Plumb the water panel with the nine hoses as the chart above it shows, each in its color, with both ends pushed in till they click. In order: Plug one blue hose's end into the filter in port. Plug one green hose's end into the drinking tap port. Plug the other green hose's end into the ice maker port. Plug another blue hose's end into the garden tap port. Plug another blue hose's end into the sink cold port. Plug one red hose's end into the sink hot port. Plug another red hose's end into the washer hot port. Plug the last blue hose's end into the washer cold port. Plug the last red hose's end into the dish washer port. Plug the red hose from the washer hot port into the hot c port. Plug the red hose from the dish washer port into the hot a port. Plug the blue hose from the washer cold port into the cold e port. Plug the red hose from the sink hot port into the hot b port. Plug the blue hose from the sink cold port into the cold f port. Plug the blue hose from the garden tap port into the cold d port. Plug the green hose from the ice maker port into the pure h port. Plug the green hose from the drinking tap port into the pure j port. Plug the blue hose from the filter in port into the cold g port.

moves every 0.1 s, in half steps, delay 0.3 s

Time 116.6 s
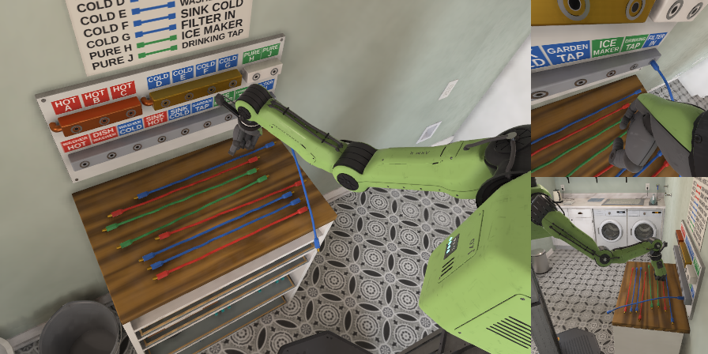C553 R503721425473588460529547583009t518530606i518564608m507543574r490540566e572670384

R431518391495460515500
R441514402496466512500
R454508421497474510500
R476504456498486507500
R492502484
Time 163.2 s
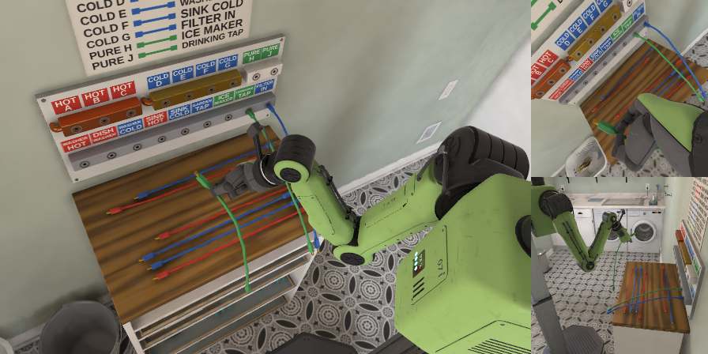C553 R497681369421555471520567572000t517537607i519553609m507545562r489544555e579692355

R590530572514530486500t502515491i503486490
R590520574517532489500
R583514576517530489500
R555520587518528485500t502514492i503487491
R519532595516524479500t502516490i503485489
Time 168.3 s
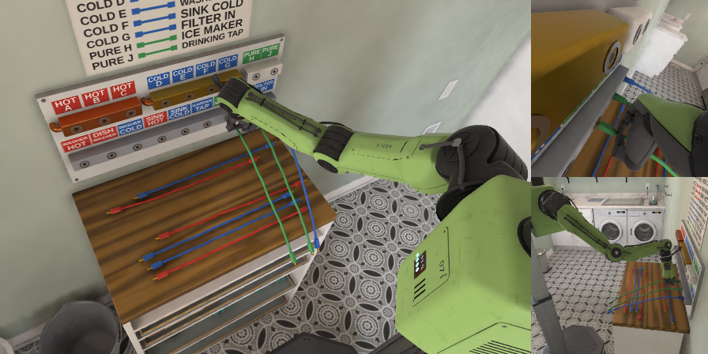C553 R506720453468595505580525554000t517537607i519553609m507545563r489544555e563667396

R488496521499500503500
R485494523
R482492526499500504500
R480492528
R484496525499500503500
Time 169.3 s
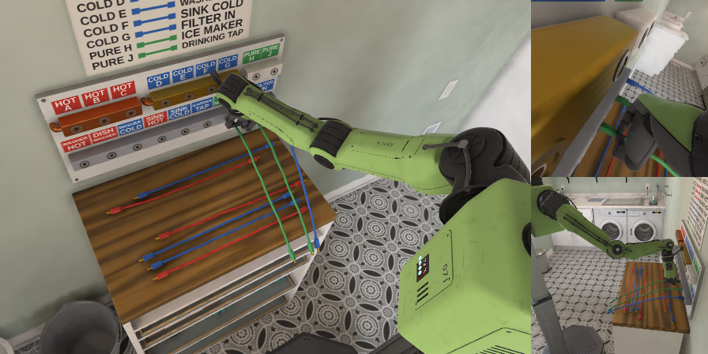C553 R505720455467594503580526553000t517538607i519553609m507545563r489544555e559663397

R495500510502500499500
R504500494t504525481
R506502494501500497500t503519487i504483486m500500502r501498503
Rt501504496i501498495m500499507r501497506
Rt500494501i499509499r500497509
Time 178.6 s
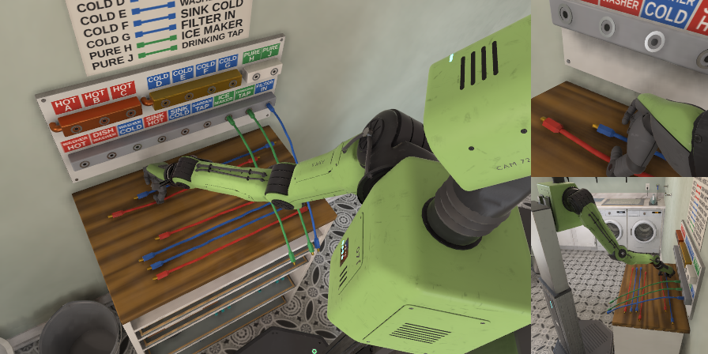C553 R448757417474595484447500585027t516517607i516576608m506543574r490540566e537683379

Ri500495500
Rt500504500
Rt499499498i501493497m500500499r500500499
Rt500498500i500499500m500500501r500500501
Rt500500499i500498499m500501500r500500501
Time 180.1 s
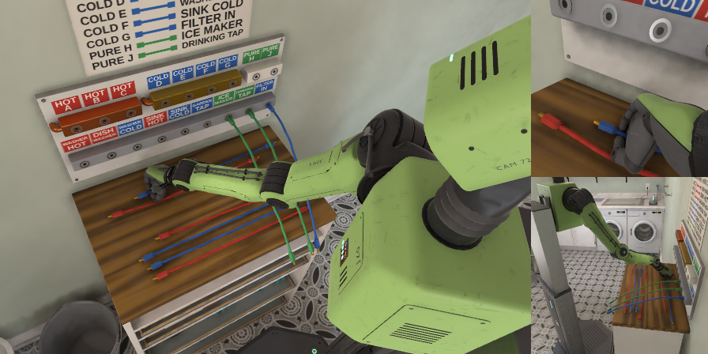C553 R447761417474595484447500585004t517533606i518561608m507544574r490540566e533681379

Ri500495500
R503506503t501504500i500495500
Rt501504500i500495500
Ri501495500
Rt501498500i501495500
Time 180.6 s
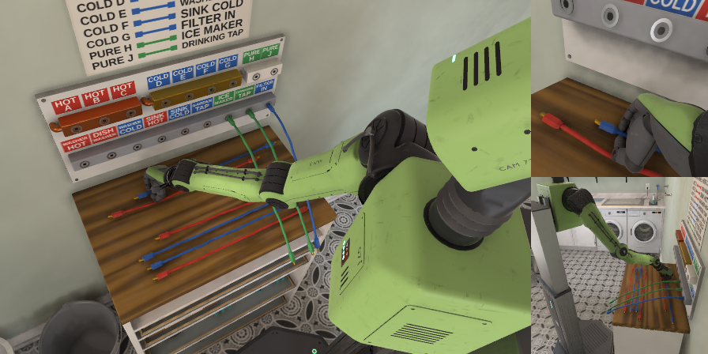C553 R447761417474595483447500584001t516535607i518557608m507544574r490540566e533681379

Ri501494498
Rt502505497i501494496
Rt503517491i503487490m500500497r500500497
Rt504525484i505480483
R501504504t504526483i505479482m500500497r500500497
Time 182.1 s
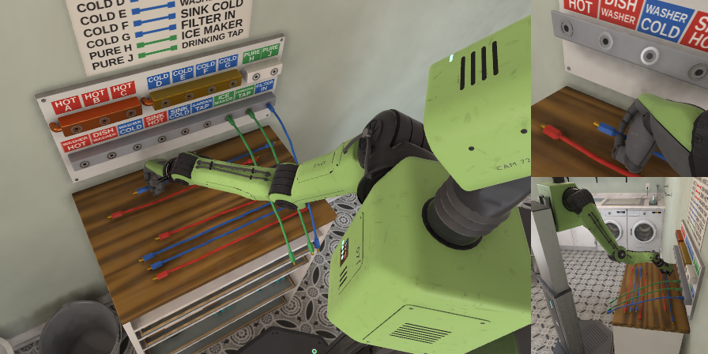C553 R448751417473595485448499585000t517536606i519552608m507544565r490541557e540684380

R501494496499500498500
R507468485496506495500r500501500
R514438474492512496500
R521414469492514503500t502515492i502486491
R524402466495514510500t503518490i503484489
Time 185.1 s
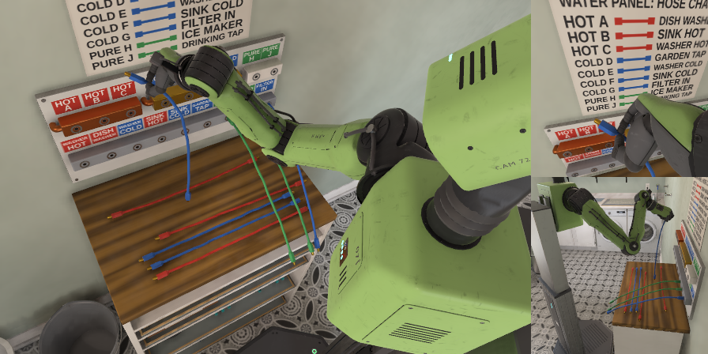C553 R457648413441581501494494600000t517536607i519553609m507545562r490543556e533668399

Rt504524484i505479482 B492500500
Rt504526482i506477480 B477500500
Rt505526481i506476479 B462500505
B453499512
Rt504523484i505479483r500500499 B451498512
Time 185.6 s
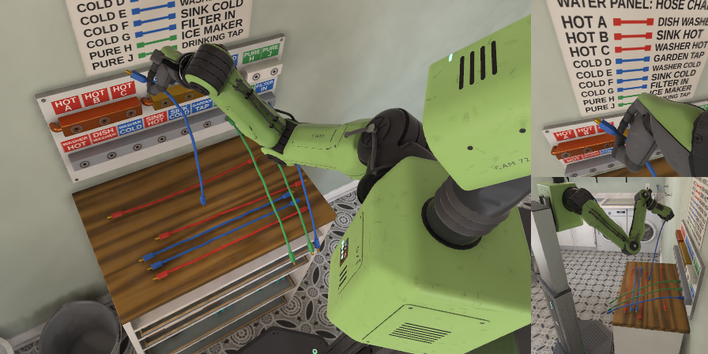C553 R460649414441581502495494600000t517537607i519553609m507545563r490543556e539668399

Rt503519488i504482487m500501498r500501498 B457498511
Rt502516491i503485490 B469498508
Rm500501499
Rt502514492i503487491m500500501r500500501
hold
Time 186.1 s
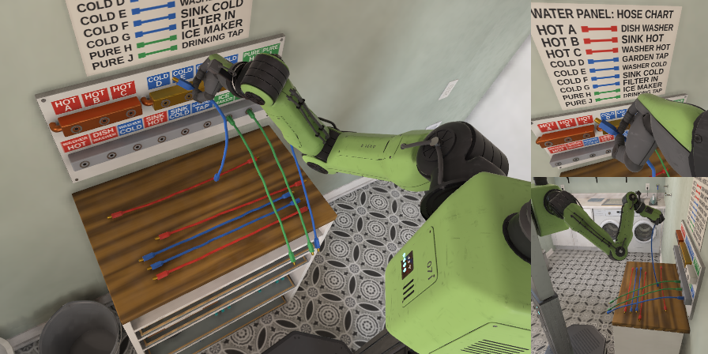C553 R485647409441580502495494600000t517536607i519553609m507545561r490544554e560668395

hold
hold
Rr500499500
hold
hold
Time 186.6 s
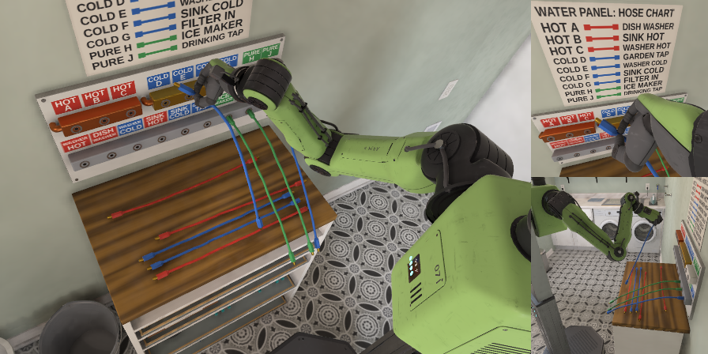C553 R483648408441581501493494600000t517536607i519553609m507546562r490544555e559668394

hold
hold
R494502466493494505500 B500500500
R486506431484490510500
R477508402478486514500
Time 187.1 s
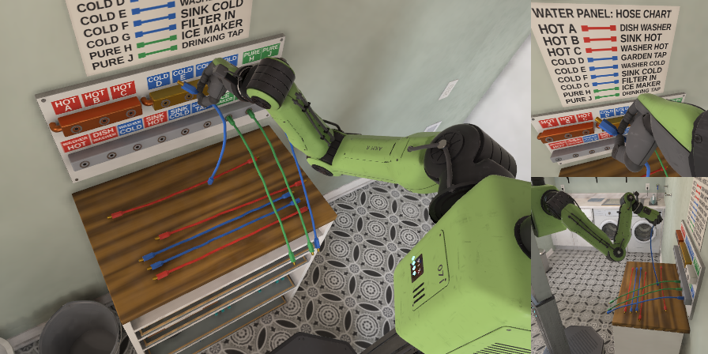C553 R483648408441581501494494600000t517536607i519553609m507546562r490543555e560668394

R474506386472484516500
R479502378469484520500
R486496378467484520500t503516490i504484489
R494490377464486519500t503519488i504482487
R498488377460488519500t504521486i505480484
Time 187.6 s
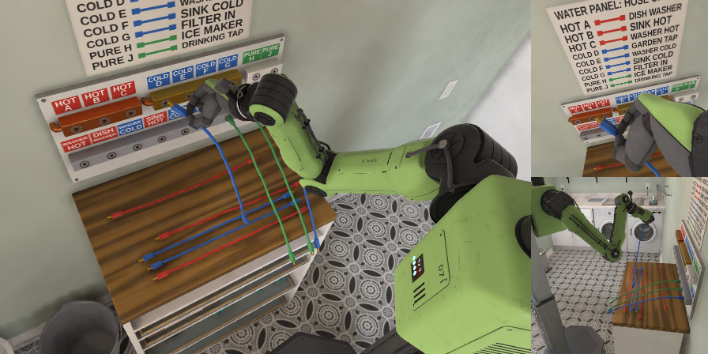C553 R478649386433571480482511598000t517536607i519553609m507546562r490543555e553677376

R503490378452492515500t504523484i505479482
R507502389446500511500t504525482i506477480
R510538435450512497500t504526481i506476479
R513576483459524481500
R517598524473530472500t504523484i505479483
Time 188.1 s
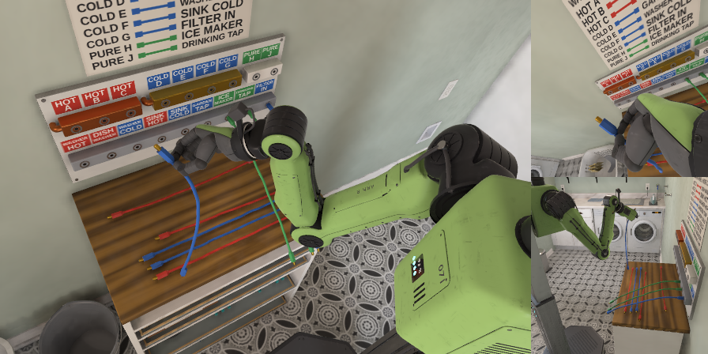C553 R477646353426545451469542585000t517537607i519552609m507546562r490543555e550683347

R524604549482532468500t503519488i504482487r500501499
R533600562491532469500t502515491i503486490
R545592567497534474500t503518489i504484488
R559578570501536478500t503520487i504481486r500500501
R572566576502538482500i504482486
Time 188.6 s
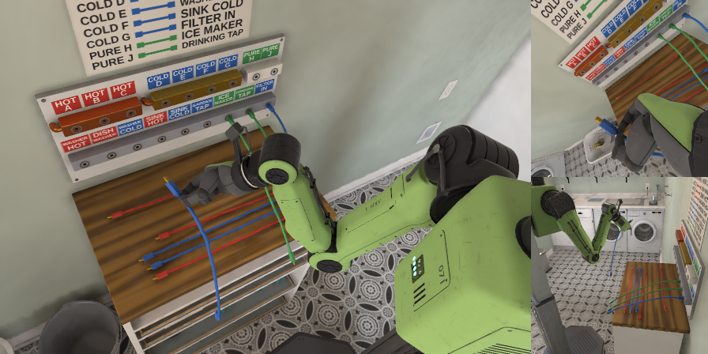C553 R482668354422546457500568573000t517536607i519553609m507546562r490544555e564689349

R582550579506538487500i504481486
R588536579509536490500t503518489i504483488
R594524577512536493500t503520487i504481486
R587518577515534495500t503518489i504483488
R554526585516528486500t503520487i504481486
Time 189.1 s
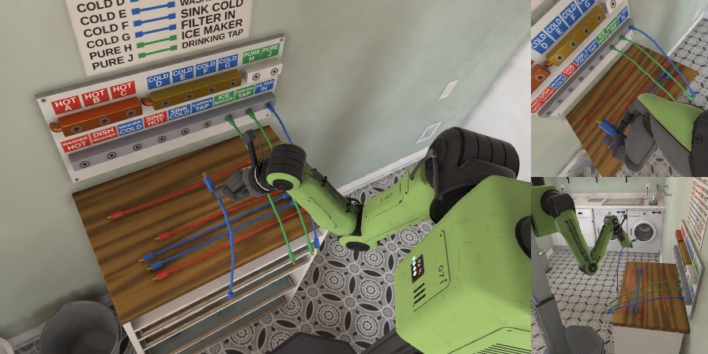C553 R500687375421559484535565568000t517536607i519553609m507546562r490544555e587691367

R512540593515522477500i504482486
R473552597510516469500
R452560596504512464500t504522485i505479483
R446560592500510464500t504524483i505478481
R451554588494508466500t505526481i506476479r500499500
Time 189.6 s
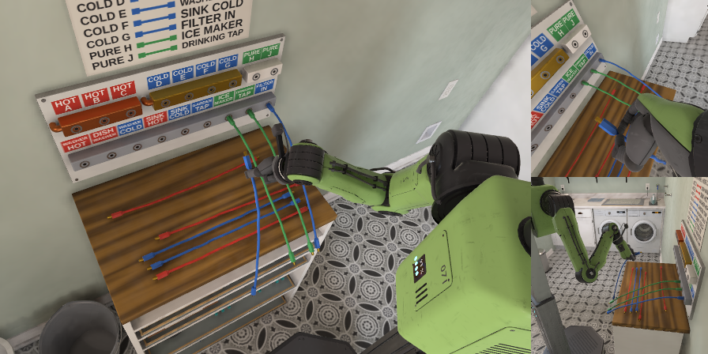C553 R514696399429569512559549564000t517536607i519553609m507546562r490544555e595684384

R457548581490506467500
R461546574487504469500
R464542566485502471500
R467536561483502476500
R472528557486502484500
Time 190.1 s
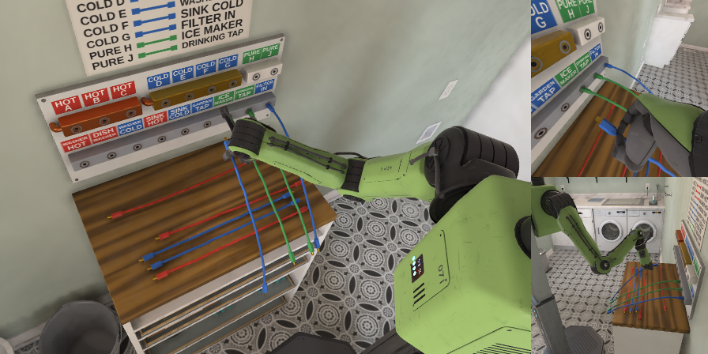C553 R502712422455588514576530557000t517537607i519552609m507546562r490543555e572679387

R477520553490500491500
R482512545495498498500
R486504533499500503500
R492502518
Rt505525482i506477480
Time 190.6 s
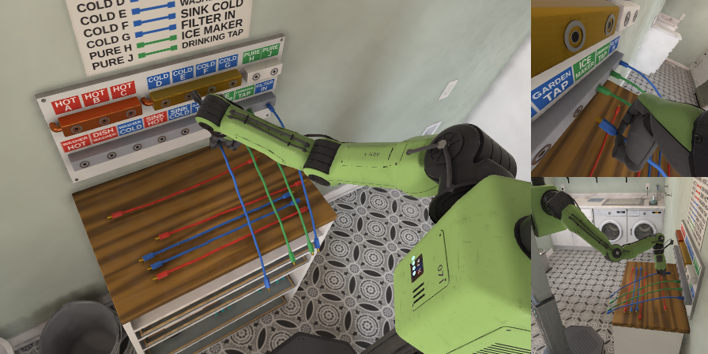C553 R495720438471596502582524553000t517537607i519552609m507546562r490543555e555669391

Rt504521486i505480484r500501499
Rt503517489i504484488m500500499
Rt502514492i503487491
hold
Rm500500501r500500501
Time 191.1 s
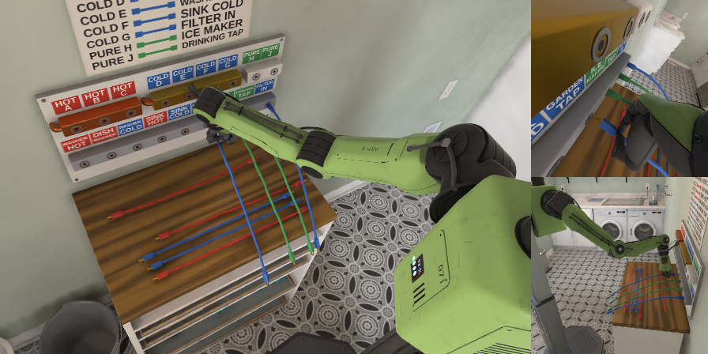C553 R494721441469595502581525553000t517537607i519552609m507546562r490544555e553667391

hold
hold
R499500498501500502500
R494508500505502509500r500499500
R489516500510502516500
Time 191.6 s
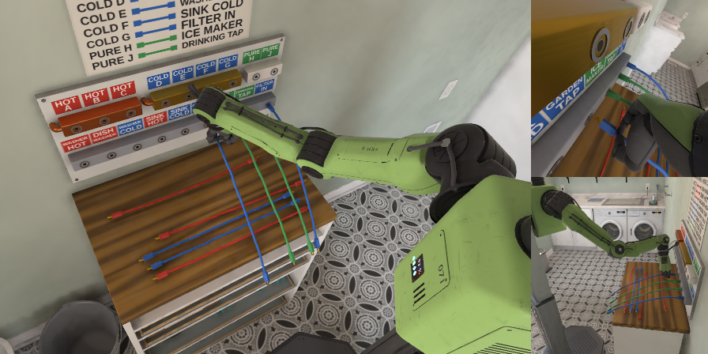C553 R494721441469595502581525553000t517536607i519553609m507546562r490544555e553667391

R492512501507502512500
R495504504
R496500506501500502500
R496500506
R496500506
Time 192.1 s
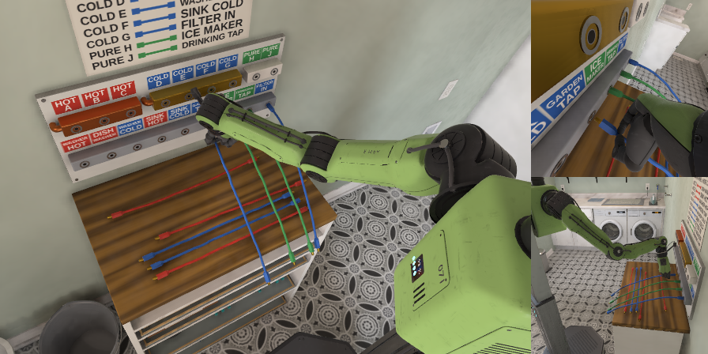C553 R492723441462592508580529553000t517536607i519553609m507546562r490543555e556669390

R496498506
R495498508
R493498511501500502500
R491498512
R492496513t503517490i504484488
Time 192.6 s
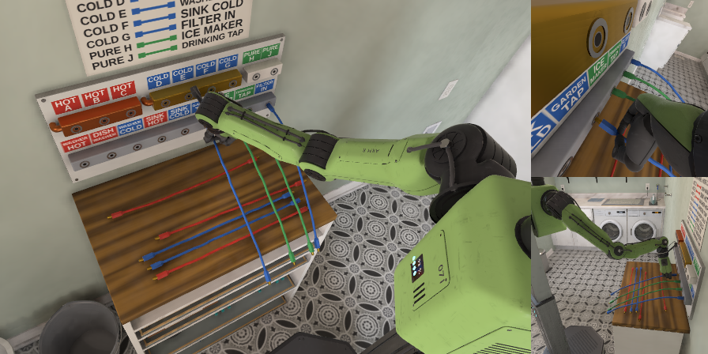C553 R491723443461592507580529553000t517536607i519553609m507546562r490543555e554668391

hold
R493496511500500500500t502514492i503487491m500499502r500500501
Rt502511494i502490493m500499503r500499502
Rt502507496i502492495m500499504r500499504
R495494510t501506497i501494496m500499505r500499504
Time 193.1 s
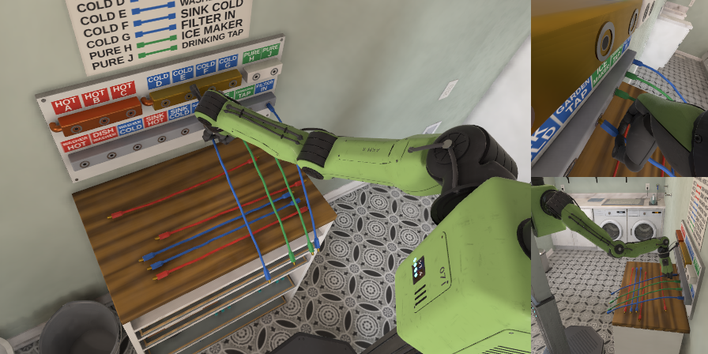C553 R490723444461592507579530553000t517536607i519553609m507546562r490543555e553667391

R500488513r500499504
R504482516502500499500i500493495m499500503
R500482519i501494496r500499502
R494488524m500500502
R489492523i501493496
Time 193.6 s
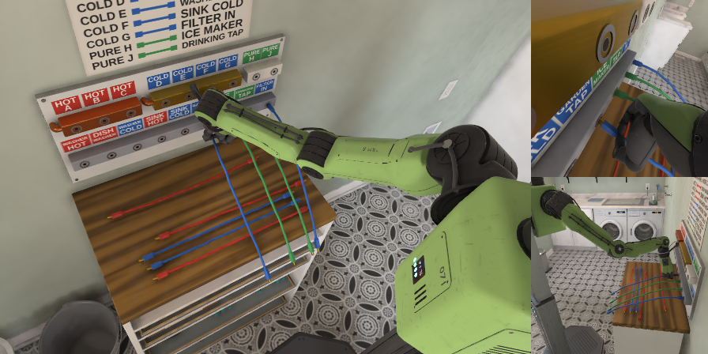C553 R491722445461592508580529553000t515536607i519553609m507544568r490541561e554667392

R483490523499500503500t504507496i501492495
R482490521i502491495
R482492521t506508496i502491494
R486498516t506509496i502490493m500500499
R488500515t507510496i502489493r500500499
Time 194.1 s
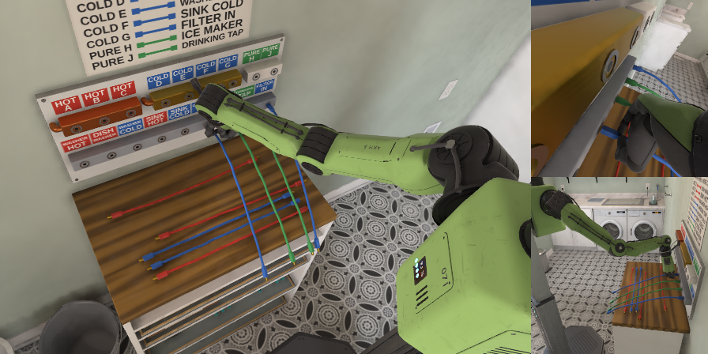C553 R490720447461592507580529553000t512536607i518554610m507544570r490541562e551664393

R490500514
Rt508511495i501488492
Ri502487492m500500499
Rt508512494r500501499
R491498512t509513494i503486491
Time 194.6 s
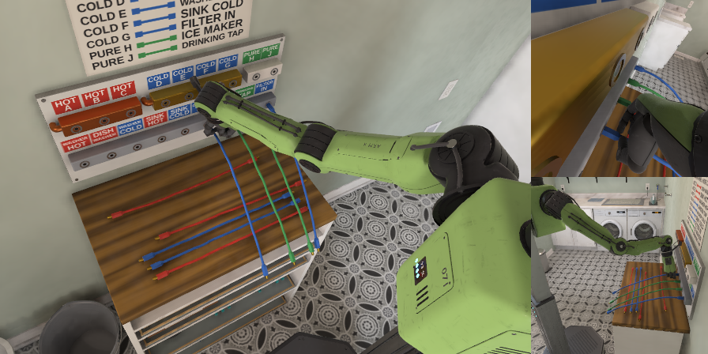C553 R490720448461592507580530552000t510536606i519554610m507544570r490541561e551664393

R497500503
R504500494502500499500t509513493m500500499
R504500494t508509495i502492493m500500501r500499501
Rt506500498i500503497m500500502r500499504
R499498498t505494501i499511498r500499505
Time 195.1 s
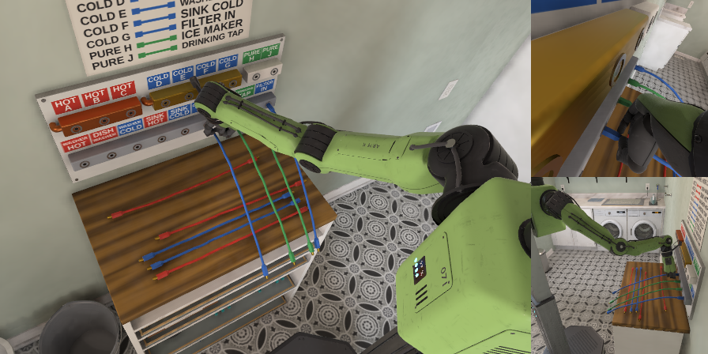C553 R490720448461592508580529553000t511537607i519553609m507544569r490542561e552665393

Rt504493502i499512500m499500502
Rt502494501i499509501m499500502r500500502
Rt500498499i499503500m500500502
Rm500500503
R501498497i500499500
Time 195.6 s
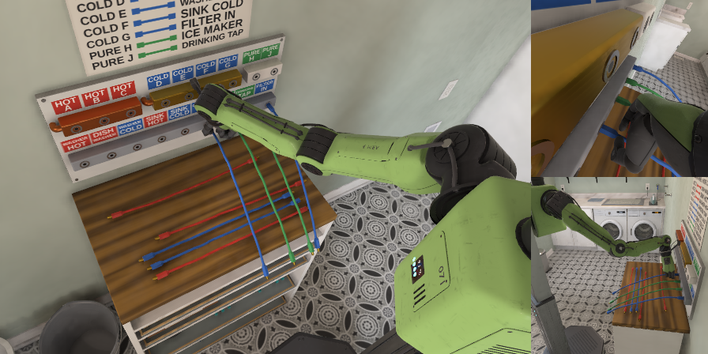C553 R491720447461592508580529553008t518530608i518563608m506543571r490540565e553666393

R506488498502500499500
R510478498503500497500
R514468497503500497500
R516462496503500497500
R518458496505502496500
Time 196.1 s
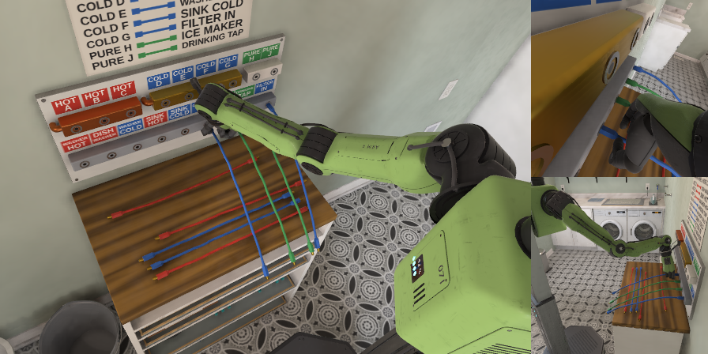C553 R491719447462592509580528553010t517529606i518564608m506543574r490540566e554666393

R516462496503502497500
R509478497501500497500
hold
hold
R500500500
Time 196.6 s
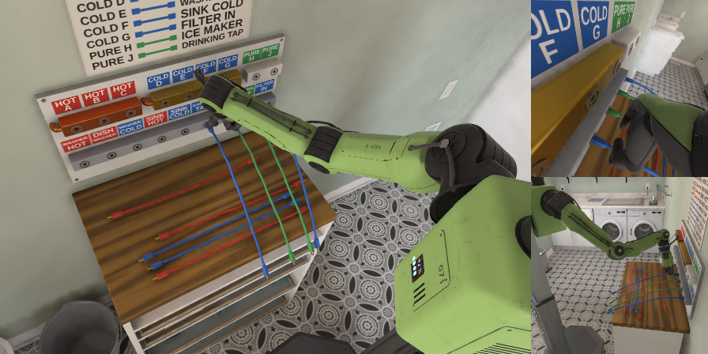C553 R495709446465593512581524553009t517529606i518564608m506543574r490540566e558667395

B501500501
B507500510
B517500525
R493502498 B524501535
B521501531
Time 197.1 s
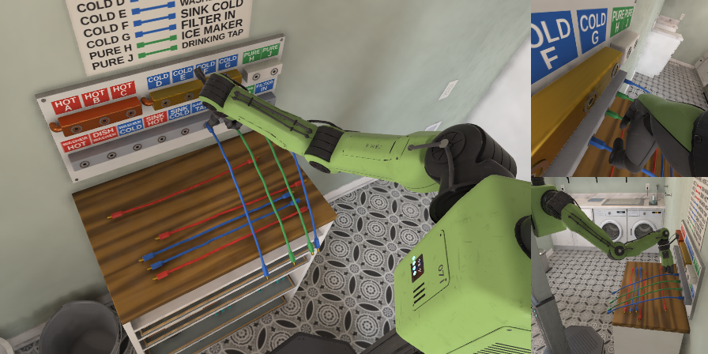C553 R495709446465593512581524553009t517529606i518564608m506543574r490540566e556667395

B511500515
R511496500
hold
hold
hold
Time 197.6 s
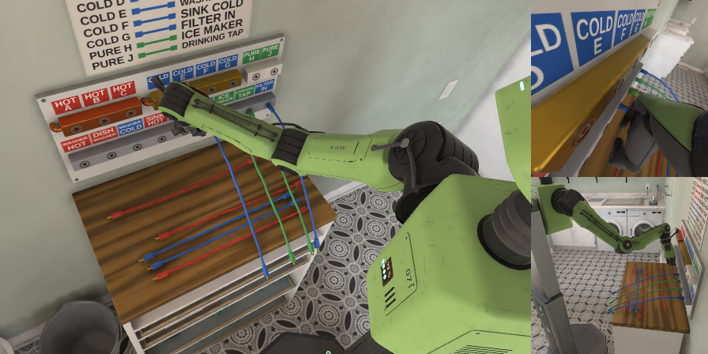C553 R472710437465593509576523560009t517529606i518564608m506543574r490540566e540667392

hold
hold
hold
hold
hold
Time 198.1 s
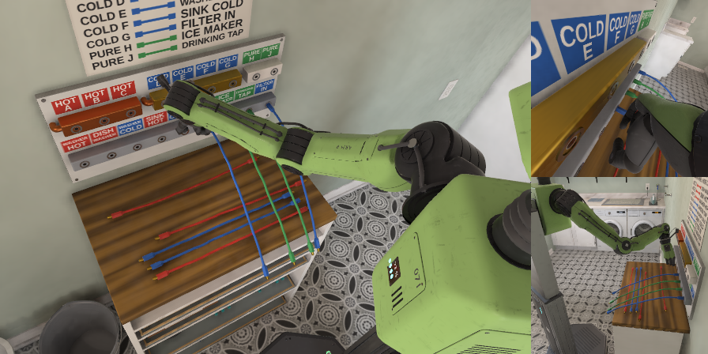C553 R474709437465593509576523560009t517529606i518564608m506543574r490540566e541667392

R493500469499484498500
R487504439497464497500t500501500i500499500
R484524425497448497500
R481542428497440497500
R479554429497436497500
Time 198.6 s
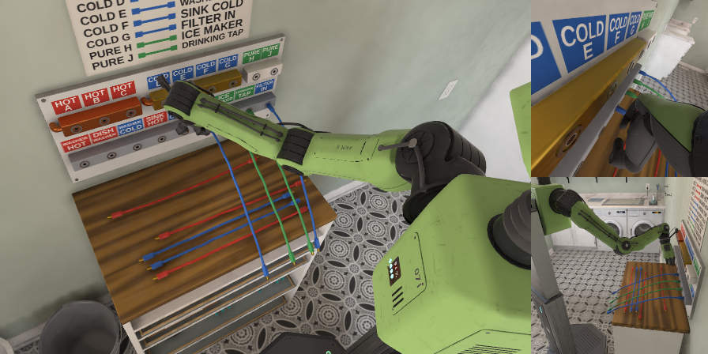C553 R474709433464593505571523566009t517529606i518564608m506543574r490540566e543670390

R478556427497434499500
R479556423499434498500
R482552421500436500500
R487550417503436503500
R490550414504436505500
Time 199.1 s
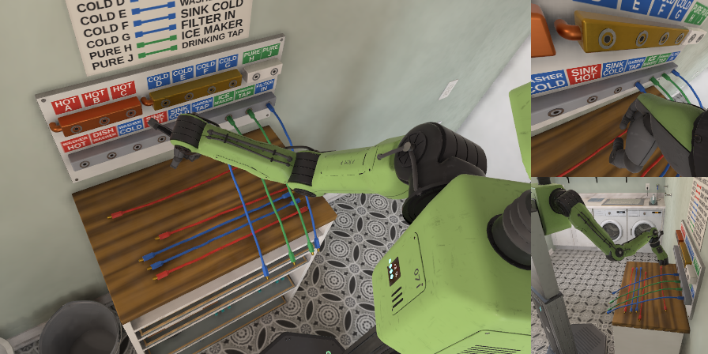C553 R469721413470594484525524594008t517530606i518564608m506543574r490540566e551679382

R492546412507436508500
R493546409508436510500
R496544406510436511500
R501544402511438513500
R505548401514440516500
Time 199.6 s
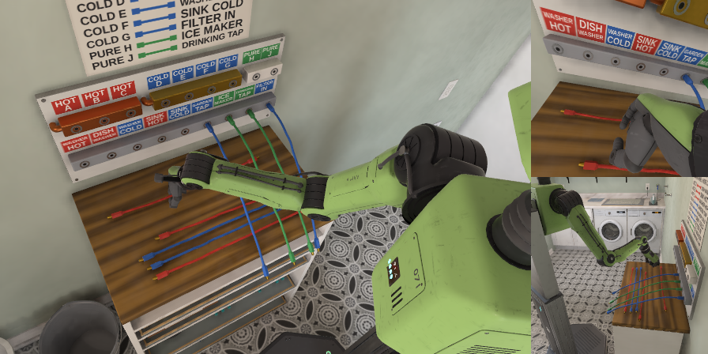C553 R467734391480594473467519592008t517530606i518564608m506543574r490540566e560687371

R507552406514446516500
R505560432511462513500
R503562461505480509500
R502542482501492504500
hold
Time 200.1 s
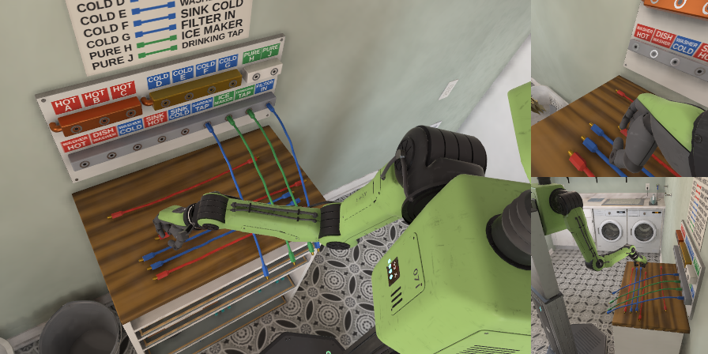C553 R467747367483595475422503563008t517530606i518564608m506543574r490540566e568692357

hold
hold
hold
R497512499
R497526499t500502499i500497499
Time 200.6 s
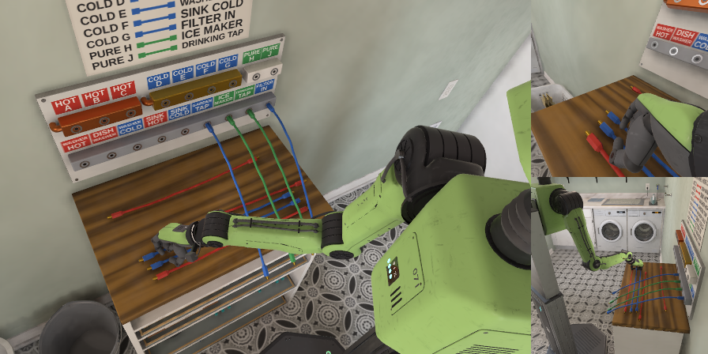C553 R467754363482595475419500558008t517530606i518564608m506543574r490540566e568693355

R497528499t500502500i500498500
R500522500500500500500t500501500i500499500
R500512500t500497501i500503500
Rt499491501i499509500
Rt499488500i499512500
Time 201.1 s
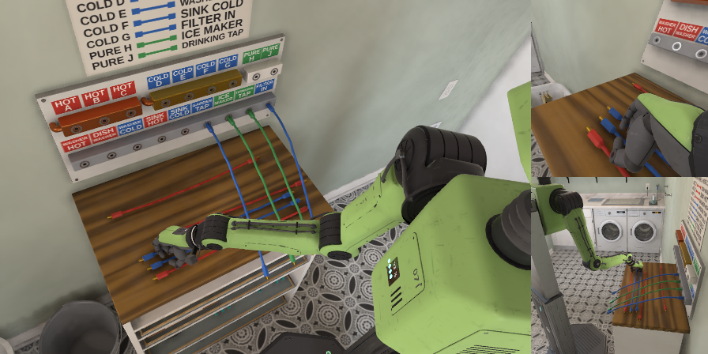C553 R467759363482595475419500558006t517532606i518562608m506543574r490540566e567692355

Rt499489500i499511500
Rt499492500i499506500
Ri499502500
hold
Rt500501500
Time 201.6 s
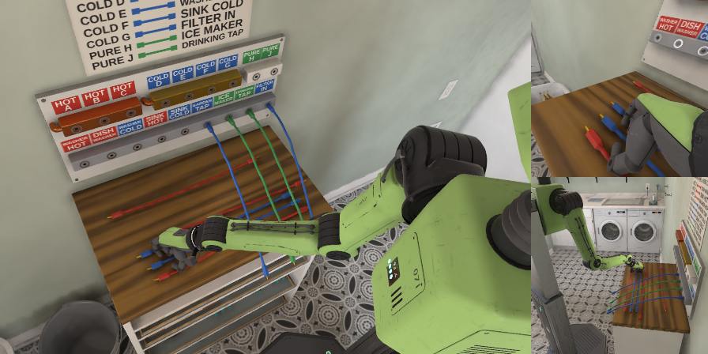C553 R467760363482595475419500558025t517519606i517575608m506543574r490540566e566692355

R500490500
R500482500t500504500i500496500
R500486500t501511500i501488500
Rt501512500
Ri501495500
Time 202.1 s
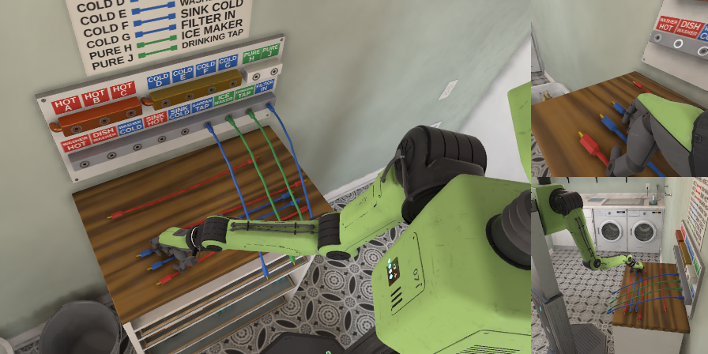C553 R467758363482595475419500558027t516518607i516576608m506543574r490540566e567692355

Rt500499499i500498499
Rt500503497i502490495m500500498r500500498
Rt500498500i500498500m500500501r500500501
Rt501502500m500500501r500500501
R499502498t501505499i500497500m500501500r500500499
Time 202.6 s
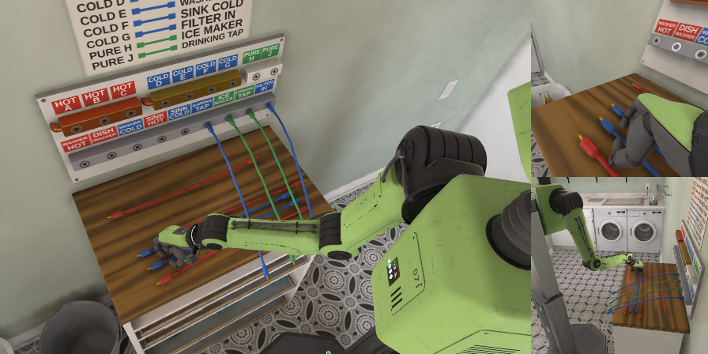C553 R467757363482595475419500558011t517528606i518565607m506543574r490540566e567692355

R499512498t500501501i500502501m500501500r500500499
R500520500t500499501r500500501
R500520500m500500501r500500501
R500514500
R500508500
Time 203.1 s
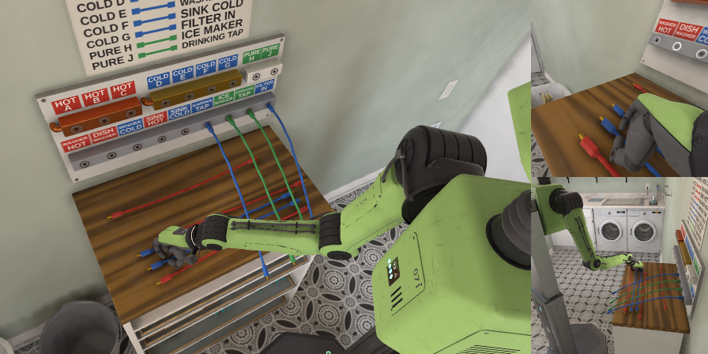C553 R467759363482595475419500558006t518532606i518561607m506544574r490540565e566692355

R502506499500500500500
hold
Rt500504500i500496500
Rt500505500i500495500
Ri500495500
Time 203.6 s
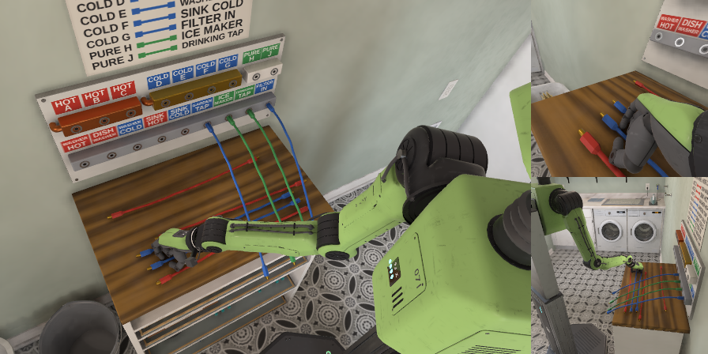C553 R467761363482595475418500558009t518530606i518564608m506544574r490540566e566692355

Ri501495500
Ri501495500
R503504501t500501500i501495500
Rt499502500i500495500
Rt500503500i500495499
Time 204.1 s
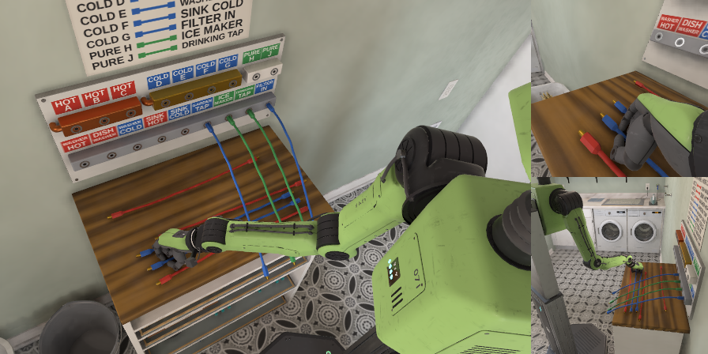C553 R467761363482595475418500558001t518535606i519558608m506544574r490540566e566692355

Rt500504500i500494499
Ri501494499
Rt501504498i501495497
Rt502514491i503486490m500500497r500500497
Rt503523484i505478482
